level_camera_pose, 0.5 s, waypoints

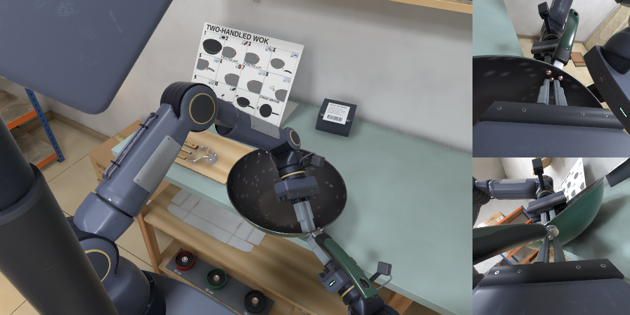R 191 691 461, -51 -10 86, 69 54 48, 7. L 180 678 493, 24 54 -81, -81 -35 -47, 8. Base. Camera 746, 0 67 74, 100 0 0
R548673365449490586569554548007 L545670373524554419419465453008 B500500500

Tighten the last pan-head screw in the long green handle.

R547672366449489585569554548004 L546671372524554419419465453004
